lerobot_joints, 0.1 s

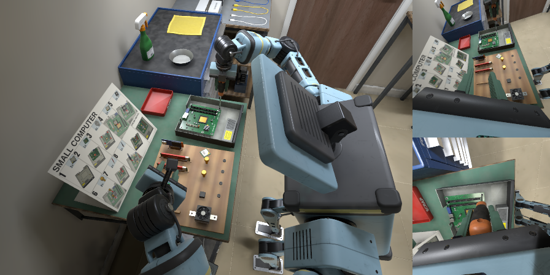R joints 135 70 -87 108 -81 105 126, 456 -394 173, 3 -2 -100, -100 -5 -3, 33. L joints -39 129 93 96 -45 62 -69, 528 133 326, 16 -79 -59, -87 17 -47, 35. Torso joints 381. Base. Camera 365 417 911, 11 -57 -81, -98 -20 0
{"right_j1.pos": 135.0, "right_j2.pos": 69.9, "right_j3.pos": -86.7, "right_j4.pos": 107.7, "right_j5.pos": -80.8, "right_j6.pos": 105.3, "right_j7.pos": 126.3, "right_grip.pos": 30, "left_j1.pos": -38.7, "left_j2.pos": 128.6, "left_j3.pos": 93.2, "left_j4.pos": 96.3, "left_j5.pos": -45.1, "left_j6.pos": 61.9, "left_j7.pos": -68.6, "left_grip.pos": 32, "t1.pos": 380.6, "forward.pos": 0.0, "left.pos": 0.0, "turn_left.pos": 0.0}

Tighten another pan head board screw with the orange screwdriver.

{"right_j1.pos": 135.3, "right_j2.pos": 70.4, "right_j3.pos": -86.9, "right_j4.pos": 108.1, "right_j5.pos": -80.4, "right_j6.pos": 104.5, "right_j7.pos": 98.0, "right_grip.pos": 0, "left_j1.pos": -38.7, "left_j2.pos": 128.5, "left_j3.pos": 93.2, "left_j4.pos": 96.3, "left_j5.pos": -45.1, "left_j6.pos": 61.9, "left_j7.pos": -68.6, "left_grip.pos": 32, "t1.pos": 380.2, "forward.pos": 0.0, "left.pos": -0.2, "turn_left.pos": 0.0}
